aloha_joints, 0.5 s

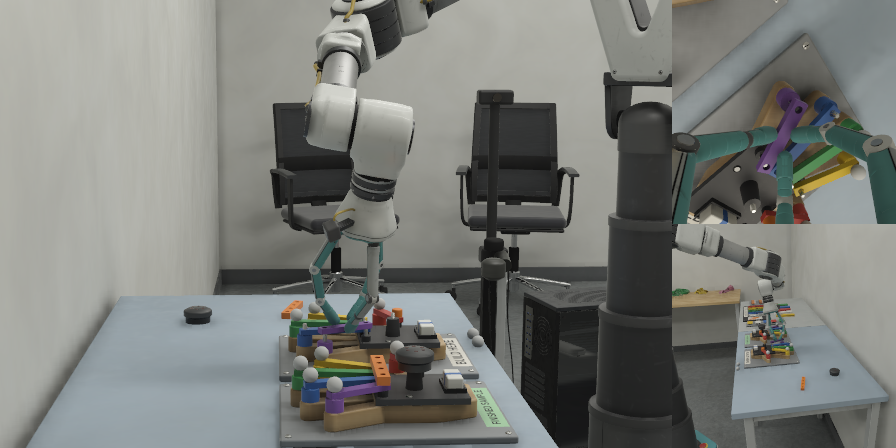R joints 68 21 -93 57 -113 86 -26, 567 -181 77, -11 -32 -94, -38 -86 34, 16, tips 0 -14 200, 11 7 199, -13 8 199. Torso joints 532. Base. Camera 1692 800 458, -74 -66 -16, -66 75 0
[1.178, 0.373, -1.630, 0.990, -1.965, 1.503, -0.454, 0.09, 0.000, -0.014, 0.200, 0.011, 0.007, 0.199, -0.013, 0.008, 0.199, 0.532, 0.000, 0.000, 0.000]

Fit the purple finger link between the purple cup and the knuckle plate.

[1.167, 0.365, -1.632, 0.972, -1.970, 1.489, -0.458, 0.08, 0.000, -0.012, 0.199, 0.012, 0.006, 0.199, -0.013, 0.008, 0.199, 0.532, 0.000, 0.000, 0.000]
